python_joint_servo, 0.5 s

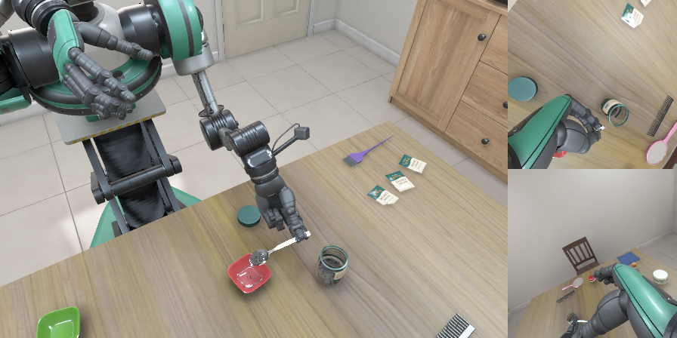R joints 109 34 -53 129 56 -99 136, 455 15 449, 44 73 -51, 85 -53 -2, 96, tips 15 -12 123, 21 106 124, 4 106 125, -13 107 122, -28 104 102. L joints 36 5 -8 109 -4 -99 170, 627 221 104, 93 -9 -37, 32 -33 89, 0, tips 16 -39 124, 24 -49 125, 7 -50 125, -10 -43 56, -22 -42 51. Torso joints 172. Camera 948 -73 737, -60 35 -72, 50 86 0
right.servo_j([1.903, 0.585, -0.925, 2.249, 0.974, -1.726, 2.374])
right.gripper.move(0.096)
right.move_thumb(0.015, -0.012, 0.123)
right.move_index(0.021, 0.106, 0.124)
right.move_middle(0.004, 0.106, 0.125)
right.move_ring(-0.013, 0.107, 0.122)
right.move_little(-0.028, 0.104, 0.102)
left.servo_j([0.620, 0.090, -0.145, 1.896, -0.065, -1.720, 2.960])
left.gripper.move(0.000)
left.move_thumb(0.016, -0.039, 0.124)
left.move_index(0.024, -0.049, 0.125)
left.move_middle(0.007, -0.050, 0.125)
left.move_ring(-0.010, -0.043, 0.056)
left.move_little(-0.022, -0.042, 0.051)
torso.move(0.172)

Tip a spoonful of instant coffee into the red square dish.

left.servo_j([0.815, 0.085, -0.393, 1.735, -0.350, -1.973, 3.000])
left.move_thumb(0.022, -0.075, 0.104)
left.move_index(0.017, -0.030, 0.115)
left.move_middle(0.004, -0.034, 0.115)
left.move_ring(-0.011, -0.042, 0.056)
left.move_little(-0.021, -0.041, 0.052)
